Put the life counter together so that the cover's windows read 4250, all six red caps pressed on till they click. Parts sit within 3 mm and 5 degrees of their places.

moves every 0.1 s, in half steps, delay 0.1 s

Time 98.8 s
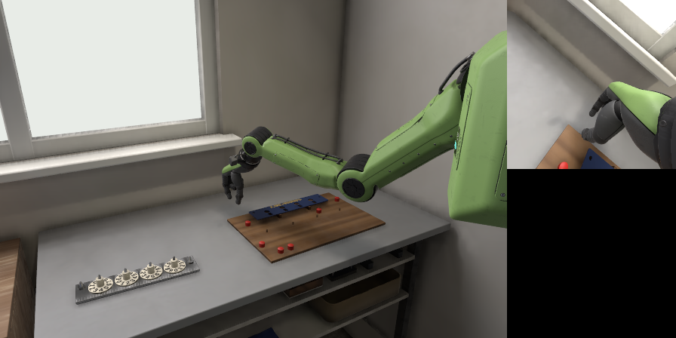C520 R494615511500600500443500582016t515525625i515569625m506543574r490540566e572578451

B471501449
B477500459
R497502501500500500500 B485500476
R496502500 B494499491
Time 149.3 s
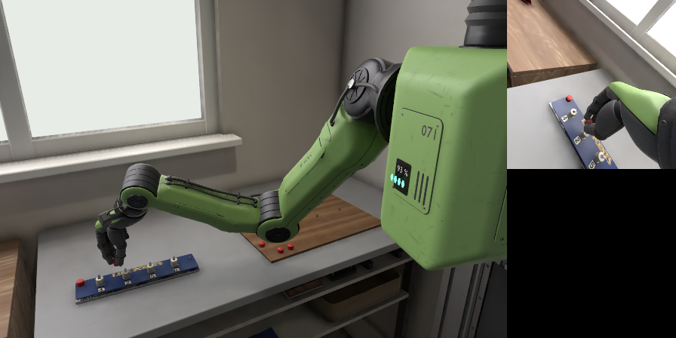C520 R422615427500600500420500560006t515535624i524555625m507557624r490543556e510590428

hold
hold
hold
R508498508500504500500
R513498514500510500500
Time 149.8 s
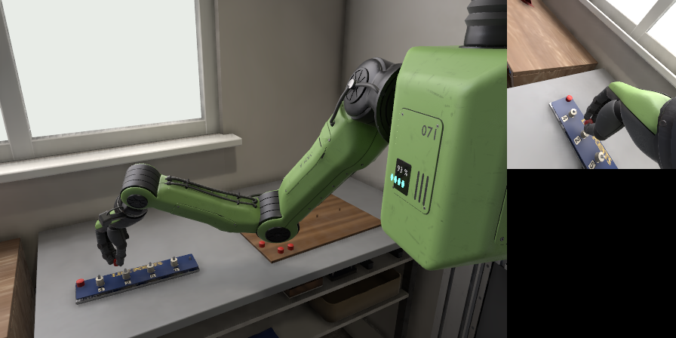C520 R422615427500600500420500560006t515535624i524555624m507557624r490543556e510590428

R515500517500510500500
R512500514500508500500
hold
R502500501500502500500
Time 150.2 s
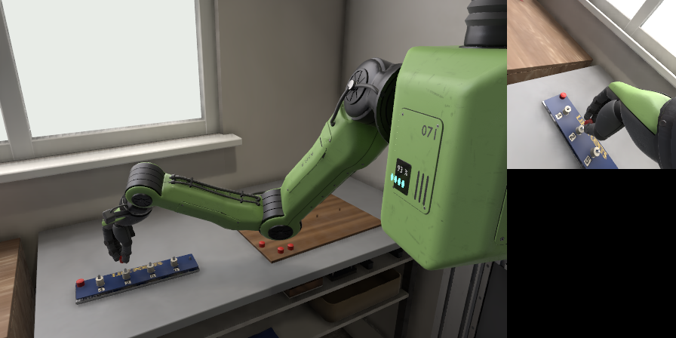C520 R424615430500600500424500565006t515535624i524555624m507557624r490543556e512590430

R500500500
hold
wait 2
Rt504523491m499490496
hold
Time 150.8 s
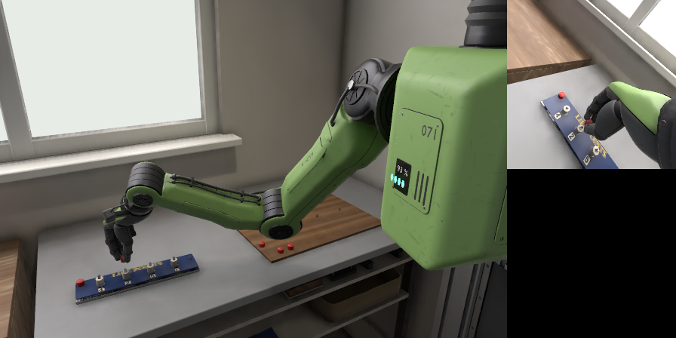C520 R424615431500600500425500566006t515535624i524555624m507557624r490543556e512590430

hold
R501504498
R499510497501498498500
R499518497501496498500
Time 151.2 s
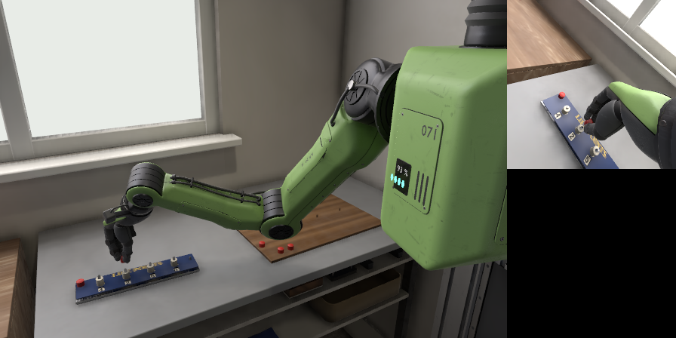C520 R424615431500600500425500566006t515535624i524555625m507558625r490543556e512590430

R499522497500496500500
R501524498
R500522500500498500500
R500514500500498500500
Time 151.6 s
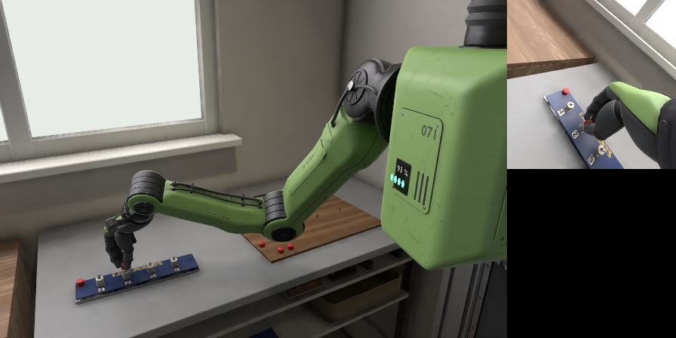C520 R424620430500600500423500564006t515535624i524555625m507558625r490543556e513591430

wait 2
R500500500
hold
R500506500500498500500
R500512500
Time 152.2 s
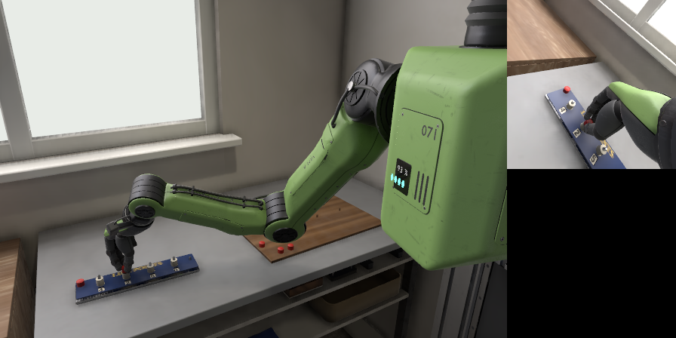C520 R424621430500600500423500563006t515535624i524555624m507557625r490543556e514591430

R500516500500498500500
R500518500
R499518502
hold
